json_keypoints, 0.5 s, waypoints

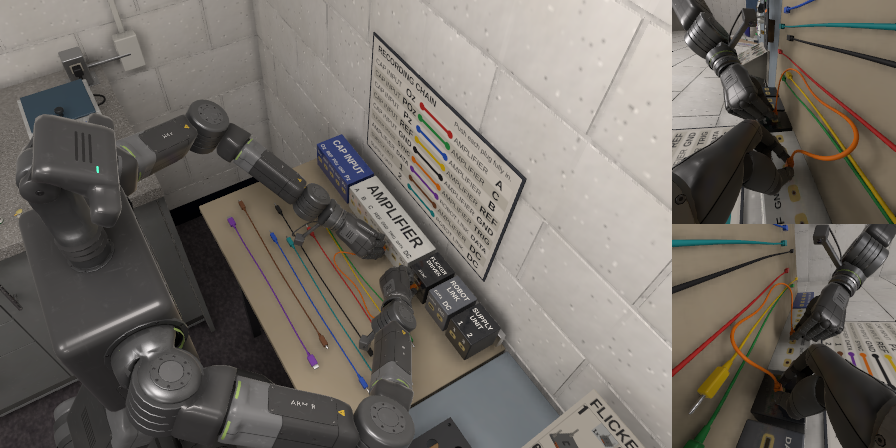R 571 -85 47, 73 4 -68, 1 100 7, 0, tips 14 36 124, 17 55 126, 7 46 63, -10 43 56, -22 42 51. L 569 47 47, 72 -7 -69, 3 100 -7, 0, tips 14 -37 124, 17 -55 125, 7 -45 62, -10 -43 56, -22 -42 51. Base. Camera 80 -592 1209, 30 52 -80, 87 -49 0
{"right": {"points": [483.8, -90.1, 128.6, 571.4, -94.9, 46.1, 571.6, -75.0, 47.6], "thumb": [13.7, 36.4, 123.7], "index": [16.7, 54.9, 125.6], "middle": [6.8, 45.6, 62.5], "ring": [-10.4, 43.1, 56.2], "little": [-21.8, 41.7, 51.1]}, "left": {"points": [482.3, 55.4, 130.0, 569.1, 56.9, 46.4, 568.5, 36.9, 47.8], "thumb": [14.0, -36.8, 123.6], "index": [17.1, -55.4, 125.3], "middle": [6.7, -45.5, 62.5], "ring": [-9.8, -42.7, 56.2], "little": [-21.6, -41.6, 51.2]}, "base": [0.0, 0.0, 0.000]}

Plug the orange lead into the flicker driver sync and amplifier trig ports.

{"right": {"points": [490.9, -92.1, 129.0, 579.0, -97.8, 47.2, 579.3, -77.8, 48.6], "thumb": [20.0, 71.8, 105.1], "index": [23.8, 19.8, 104.6], "middle": [6.8, 45.6, 62.4], "ring": [-10.6, 43.0, 56.0], "little": [-21.2, 41.4, 51.4]}, "left": {"points": [493.4, 56.8, 129.3, 580.7, 59.0, 46.4, 580.2, 39.0, 47.7], "thumb": [19.3, -71.5, 105.7], "index": [23.2, -21.4, 104.5], "middle": [6.6, -44.9, 62.7], "ring": [-9.9, -42.7, 55.8], "little": [-22.0, -41.6, 51.7]}, "base": [0.0, 0.1, 0.000]}
